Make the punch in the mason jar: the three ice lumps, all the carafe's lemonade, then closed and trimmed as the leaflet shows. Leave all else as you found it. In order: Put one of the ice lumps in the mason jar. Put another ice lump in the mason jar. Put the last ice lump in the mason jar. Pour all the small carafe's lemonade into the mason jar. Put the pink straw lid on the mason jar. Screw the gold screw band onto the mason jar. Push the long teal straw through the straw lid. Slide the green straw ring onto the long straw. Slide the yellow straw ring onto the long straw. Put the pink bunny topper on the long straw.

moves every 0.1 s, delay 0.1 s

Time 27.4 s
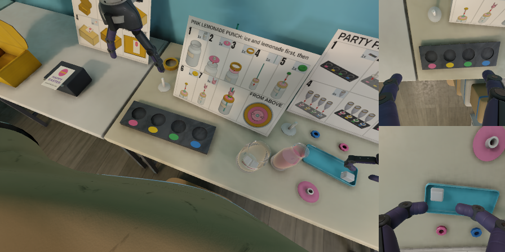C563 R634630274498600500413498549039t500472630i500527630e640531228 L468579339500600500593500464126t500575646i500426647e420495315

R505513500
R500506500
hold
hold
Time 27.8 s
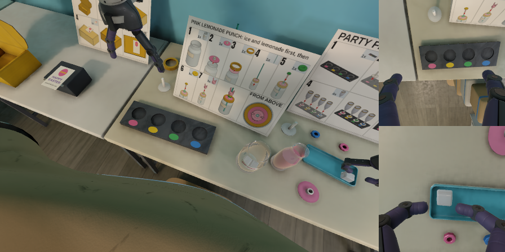C563 R637636274500600499414500551039t500472630i500527630e639534230 L468579339500600500593500464126t500575646i500426647e420495315

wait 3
R498498500
hold
hold
R499498500
hold
hold
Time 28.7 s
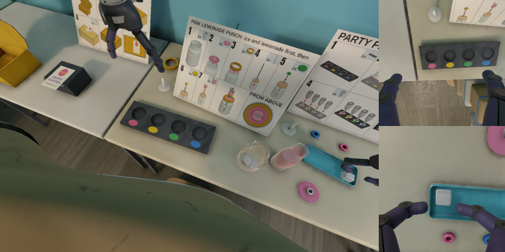C563 R637635275500600500414500551039t500472630i500527630e639534230 L468579339500600500593500464126t500575646i500426647e420495315

R498501499
R498505499
R498508500
R498511500
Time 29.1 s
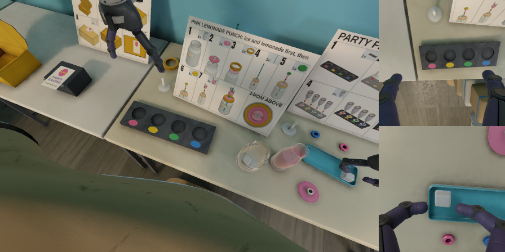C563 R637637275500600500414500551039t500472630i500527630e639535230 L468579339500600500593500464126t500575646i500426647e420495315

R497510500
R497508500
R497505501
R497503501
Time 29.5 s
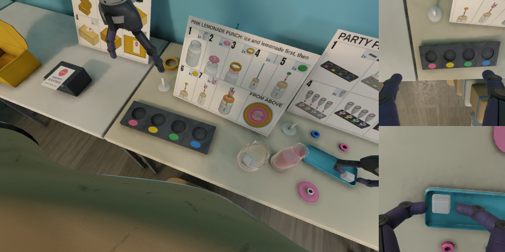C563 R636642275500600500414500551039t500472630i500527630e638538232 L468579339500600500593500464126t500575646i500426647e420495315

R497501500
R497500500
hold
R499499499
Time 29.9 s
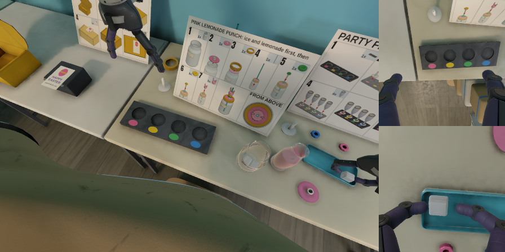C563 R635643276500600500414500551039t500472630i500527630e638539233 L468579339500600500593500464126t500575646i500426647e420495315

hold
hold
Rt500506500i500495500
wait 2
Rt500502500i500495500
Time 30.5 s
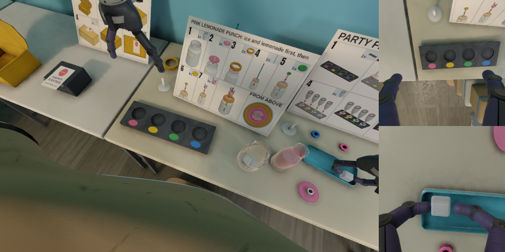C563 R635643275500600500414500551030t500477630i500524630e638539233 L468579339500600500593500464126t500575646i500426647e420495315

Ri500496500
Rt500502500i500495500
Rt500503500i500495500
Rt500501499i500496498
Rt500506497i500489494
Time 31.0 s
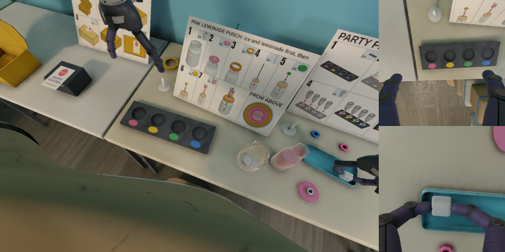C563 R635643275500600500414500551024t500479630i500519631e638539233 L468579339500600500593500464126t500575646i500426647e420495315

Rt500511494i500482489
R499499500t500513493i500481489
R496499501500501500500t500514493i500480489
R493499503
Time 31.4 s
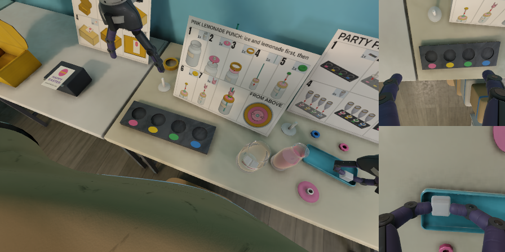C563 R635643276500600500414500551023t500479630i500518629e638539233 L468579339500600500593500464126t500575646i500426647e420495315

R488499506500502500500i500479489
R485499508500502500500t500514492
R485500508500502500500
R488502507501502500500
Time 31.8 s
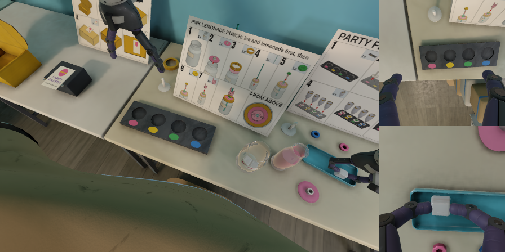C563 R631643278500600500415500553022t500479630i500518630e637539236 L468579339500600500593500464126t500575646i500426647e420495315

R492505504
R496507501
R499508499
R500507499
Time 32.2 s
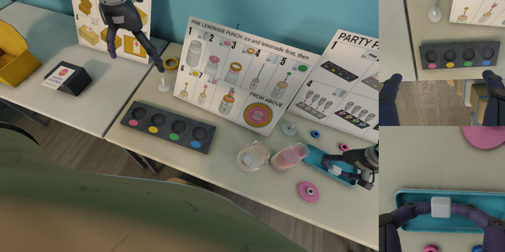C563 R628644281500600500416500554023t500479630i500519630e636540238 L468579339500600500593500464126t500575646i500426647e420495315

R500505498
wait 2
R500500498
R500498498
R500492498e499492504
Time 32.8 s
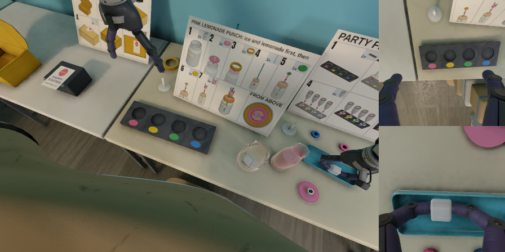C563 R628646281500600501416500554022t500479629i500518629e636541238 L468579339500600500593500464126t500575646i500426647e420495315

R499484499e500488502
R495474500e502486497
R491466500500499501500
R485458501501498502500
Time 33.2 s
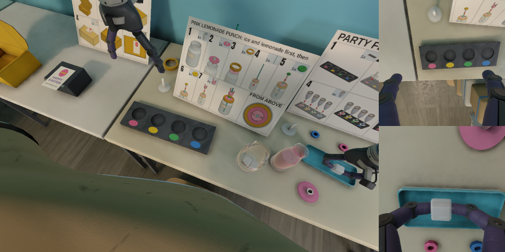C563 R627642280500600501416500554022t500479629i500518630e636537237 L468579339500600500593500464126t500575646i500426647e420495315

R478452503502496502500
R471451503502495502500
R465452504501494502500
R460455503501493502500e492476510
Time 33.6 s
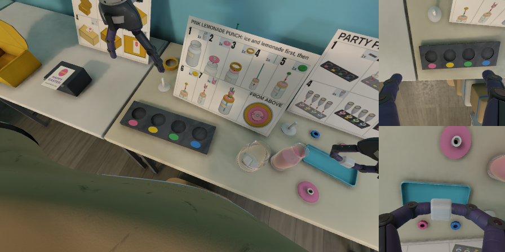C563 R618621282497600504413496550022t500479629i500518630e637528234 L468579339500600500593500464126t500575646i500426647e420495315

R456459503501492502500e488471514
R451464503501491501500e482468520
R447470502500489500500
R445479502499489499500
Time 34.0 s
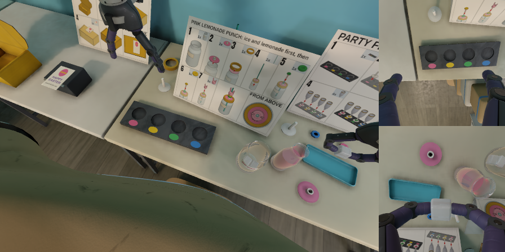C563 R600604283495600506408494540022t500479629i500518630e633516239 L468579339500600500593500464126t500575646i500426647e420495315

R443487503499489499500
R442498503499489499500
R444508504498489499500e457499542
R448517505498490498500
